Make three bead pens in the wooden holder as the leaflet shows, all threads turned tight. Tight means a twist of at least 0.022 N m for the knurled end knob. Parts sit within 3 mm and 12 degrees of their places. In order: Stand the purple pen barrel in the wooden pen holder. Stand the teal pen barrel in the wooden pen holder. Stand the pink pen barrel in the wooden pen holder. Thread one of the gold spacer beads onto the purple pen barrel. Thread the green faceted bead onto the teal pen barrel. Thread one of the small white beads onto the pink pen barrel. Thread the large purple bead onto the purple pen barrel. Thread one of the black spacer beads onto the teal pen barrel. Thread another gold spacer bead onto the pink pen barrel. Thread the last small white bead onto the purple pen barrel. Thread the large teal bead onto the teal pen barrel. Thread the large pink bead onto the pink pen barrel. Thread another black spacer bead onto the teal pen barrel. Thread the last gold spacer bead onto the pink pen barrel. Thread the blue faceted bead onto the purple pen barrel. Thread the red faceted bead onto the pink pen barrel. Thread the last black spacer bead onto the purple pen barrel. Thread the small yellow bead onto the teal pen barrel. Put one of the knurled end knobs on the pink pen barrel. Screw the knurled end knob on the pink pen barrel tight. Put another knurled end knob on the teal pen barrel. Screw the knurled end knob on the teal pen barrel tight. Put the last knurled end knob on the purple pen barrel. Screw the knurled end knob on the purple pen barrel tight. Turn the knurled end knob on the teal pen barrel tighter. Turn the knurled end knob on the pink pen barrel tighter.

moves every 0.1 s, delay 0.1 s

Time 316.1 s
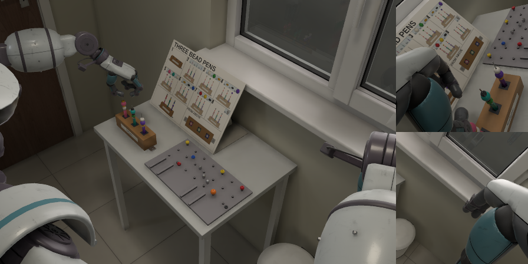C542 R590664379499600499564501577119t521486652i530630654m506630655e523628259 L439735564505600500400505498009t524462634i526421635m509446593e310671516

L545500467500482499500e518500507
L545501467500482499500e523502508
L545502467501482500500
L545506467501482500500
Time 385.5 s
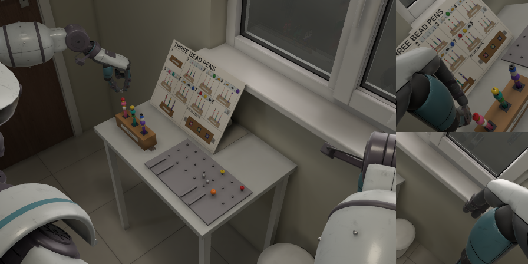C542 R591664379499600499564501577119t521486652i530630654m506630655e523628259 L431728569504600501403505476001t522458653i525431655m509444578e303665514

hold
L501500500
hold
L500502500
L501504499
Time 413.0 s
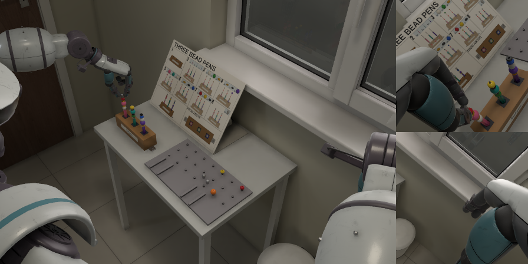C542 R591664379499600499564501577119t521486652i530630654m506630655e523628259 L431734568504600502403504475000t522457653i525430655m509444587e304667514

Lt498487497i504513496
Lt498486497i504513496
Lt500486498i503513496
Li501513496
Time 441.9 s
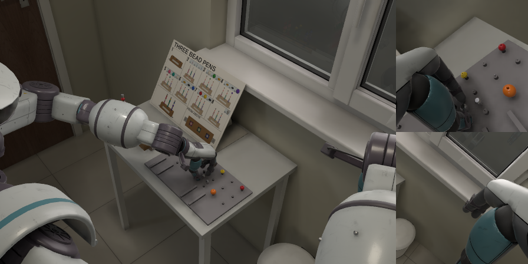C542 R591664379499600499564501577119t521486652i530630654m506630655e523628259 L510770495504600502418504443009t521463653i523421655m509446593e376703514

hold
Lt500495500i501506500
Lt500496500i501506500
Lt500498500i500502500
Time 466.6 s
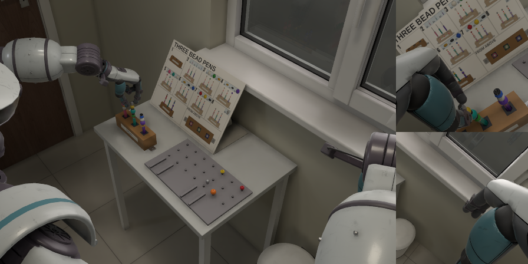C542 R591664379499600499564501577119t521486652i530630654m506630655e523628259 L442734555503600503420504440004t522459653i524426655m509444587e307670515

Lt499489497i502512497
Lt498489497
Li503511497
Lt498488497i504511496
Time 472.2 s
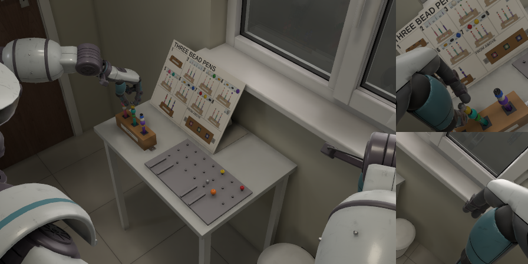C542 R591664379499600499564501577119t521486652i530630654m506630655e523628259 L442735555503600503420504440004t516459653i529426655m509444587e307670515

Lt503490498i499510498
Lt502486497i502514497
Lt499489498i502512497
Lt498489498
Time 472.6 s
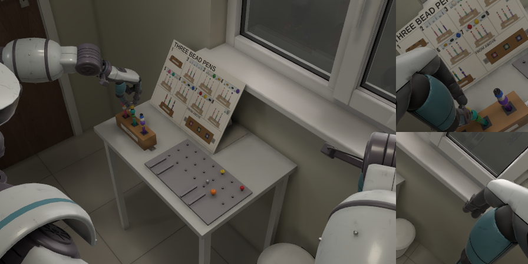C542 R591664379499600499564501577119t521486652i530630654m506630655e523628259 L442735555503600503420504440000t522456652i524429655m509444587e307670515

Li503511497
Lt498488497
Lt499488497i504511496
Lt499488498i503511497
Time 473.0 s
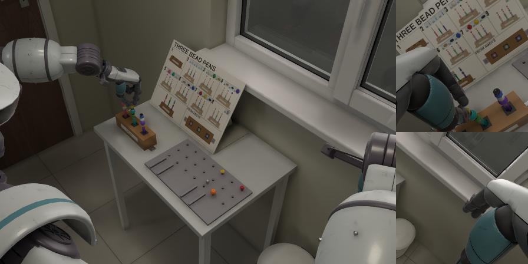C542 R591664379499600499564501577119t521486652i530630654m506630655e523628259 L442734555503600503420504440000t518455653i526431655m509444587e307670515

Lt500489498i503509497
Lt500491499i502505499
Lt500492499i502504500
Lt493503501i504494503
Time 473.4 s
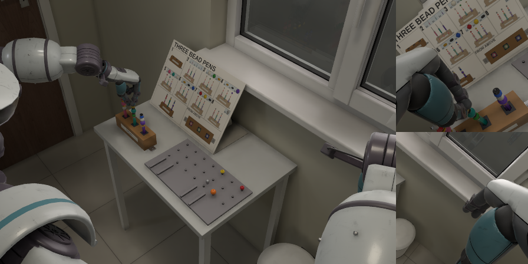C542 R591664379499600499564501577119t521486652i530630654m506630655e523628259 L442735555503600503420504440000t517448653i531441653m509444587e307670515

Lt491505500i506492502
Lt491505500i505492501
Lt498506500i502490501
Lt506508500i496488501
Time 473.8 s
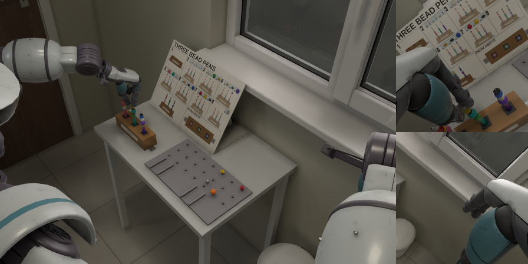C542 R591664379499600499564501577119t521486652i530630654m506630655e523628259 L442735555503600503420504440000t509452653i535438655m509444587e307670515

Lt512508500i490489500
Lt512506500i489493500
Lt508500499i493500499
Lt504493498i498508498
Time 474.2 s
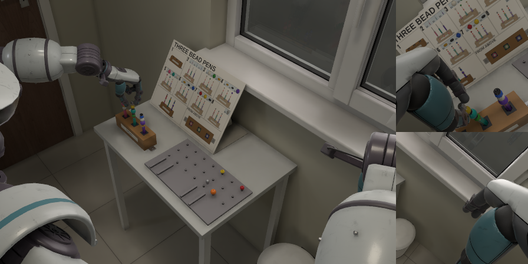C542 R591664379499600499564501577119t521486652i530630654m506630655e523628259 L442735555503600503420504440004t517459653i529426656m509444587e307670515

Lt502487497i501513497
Lt499488497i502513497
hold
Lt498489498
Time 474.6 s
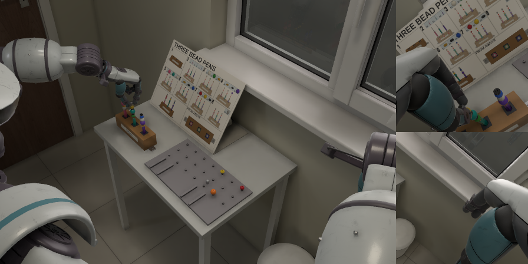C542 R591664379499600499564501577119t521486652i530630654m506630655e523628259 L442735555503600503420504440000t522456653i525430655m509444587e307670515

Li503511497
Lt499488498
Lt499488498i504511497
Lt500488498i503510497
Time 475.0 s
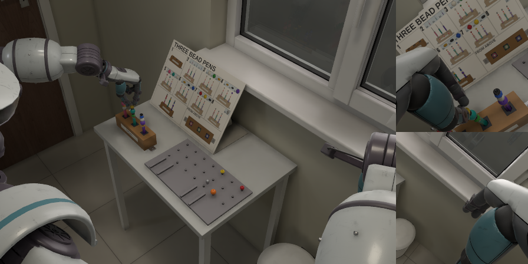C542 R591664379499600499564501577119t521486652i530630654m506630655e523628259 L442734555503600503420504440000t518454653i527433655m509444587e307670515

Lt500490498
Lt499491498i501504499
Lt493502500i503495502
Lt491504500i505493502
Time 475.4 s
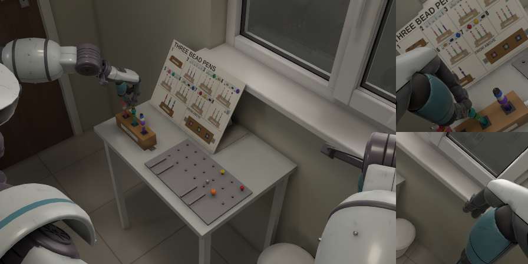C542 R591664379499600499564501577119t521486652i530630654m506630655e523628259 L442734555503600503420504440000t517448653i531441653m509444587e307670515

Lt491505500i507492502
Lt496505500i504493501
L500501500t503507501i498492501
Lt510508500i491492500
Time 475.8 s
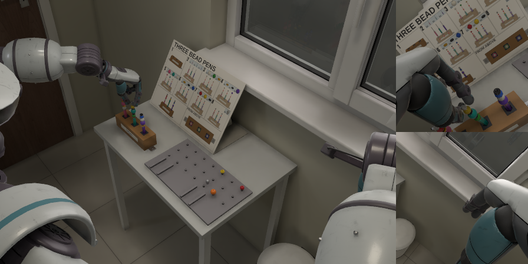C542 R591664379499600499564501577119t521486652i530630654m506630655e523628259 L442735555503600503420504440000t508452653i537433655m509444587e307670515

Lt513507500i488494500
Lt510503500i491498500
Lt506496499i496505499
Lt503489498i500511498
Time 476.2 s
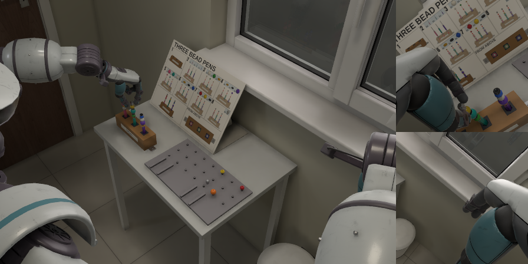C542 R591664379499600499564501577119t521486652i530630654m506630655e523628259 L442735555503600503420504440005t520460653i525425655m509444587e307670515

Lt502486497i502514497
Lt499489497
Lt498490498i502511497
Lt497489497i502511496
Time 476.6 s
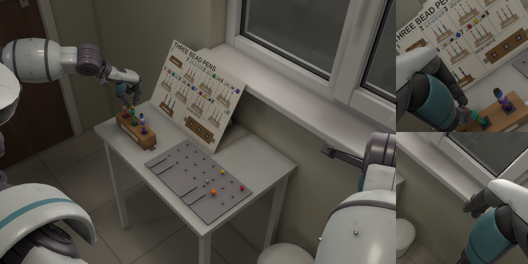C542 R591664379499600499564501577119t521486652i530630654m506630655e523628259 L442735555503600503420504440000t522456653i525430655m509444587e307670515

Lt498488497i503511496
Lt499488497i504511496
Lt500487498i504511497
hold
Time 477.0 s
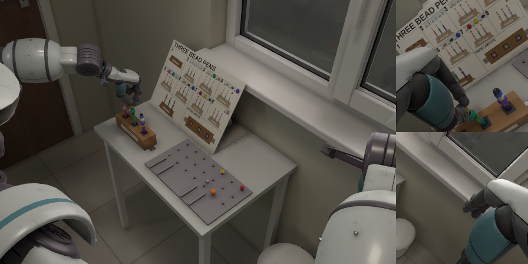C542 R591664379499600499564501577119t521486652i530630654m506630655e523628259 L442735555503600503420504440000t517452652i528435654m509444587e307670515

Lt499491499i501505500
hold
Lt492503500i504494502
Lt491505500i507491502
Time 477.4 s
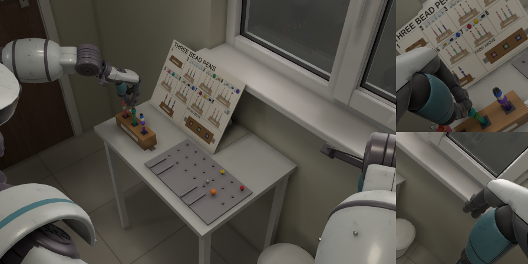C542 R591664379499600499564501577119t521486652i530630654m506630655e523628259 L442735555503600503420504440000t517447653i531441654m509444587e307670515

Lt492506500i506491502
Lt499507500i501491501
Lt507509500i493492500
Lt512508500i488493500
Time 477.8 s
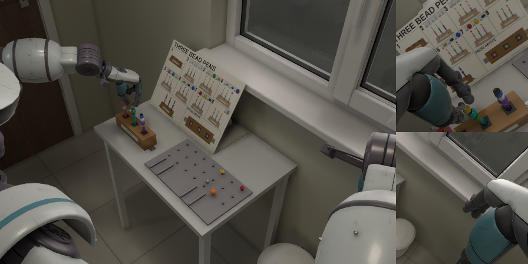C542 R591664379499600499564501577119t521486652i530630654m506630655e523628259 L442735555503600503420504440000t508452653i537433655m509444587e307670515

Lt512505500i489496500
Lt508499499i494502499
Lt504491498i499509498
Lt502487498i502513498
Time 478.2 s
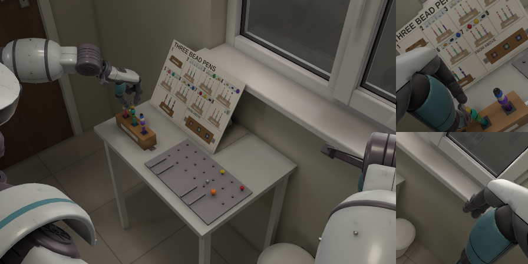C542 R591664379499600499564501577119t521486652i530630654m506630655e523628259 L442735555503600503420504440005t520460653i525425655m509444587e307670515

Lt499488498i502512497
hold
Lt498489497i502511496
Lt498489497i503511496
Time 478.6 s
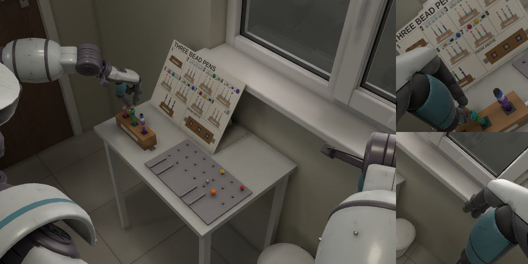C542 R591664379499600499564501577119t521486652i530630654m506630655e523628259 L442735555503600503420504440000t521456653i525430655m509444587e307670515

Lt499488498i504511497
Lt499488498i504511497
Lt500488498i503510498
Li502506499
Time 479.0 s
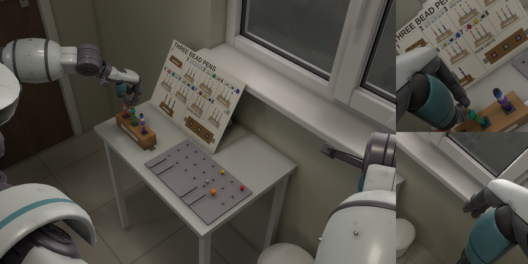C542 R591664379499600499564501577119t521486652i530630654m506630655e523628259 L442735555503600503420504440000t517451653i529437653m509444587e307670515

Lt499492499i501504500
Lt493502501i503494502
Lt491504501i505492502
Lt491505500i506492501
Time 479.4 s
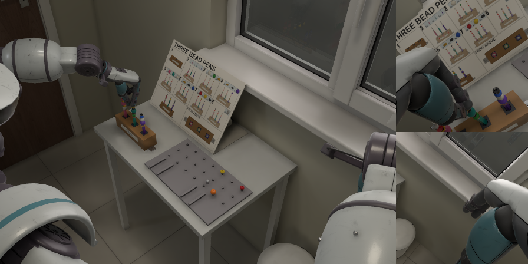C542 R591664379499600499564501577119t521486652i530630654m506630655e523628259 L442735555503600503420504440000t515448653i532440654m509444587e307670515

Lt497506499i503490501
Lt505508500i498488501
Lt511509500i491489500
Lt513507500i489492500
